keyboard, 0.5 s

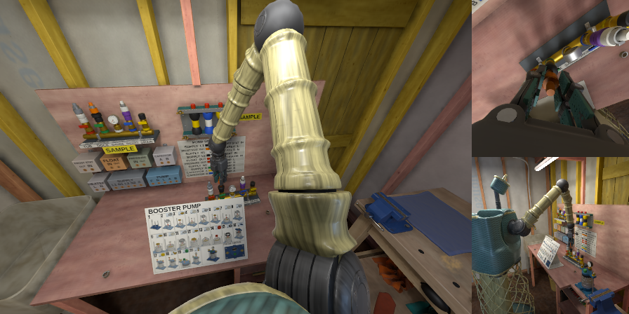R -87 617 647, 1 100 -1, 81 -1 -59, 26. Base. Head -49 35. Camera 822, 0 58 81, 100 0 0

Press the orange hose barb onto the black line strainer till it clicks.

> f10 w2 x26
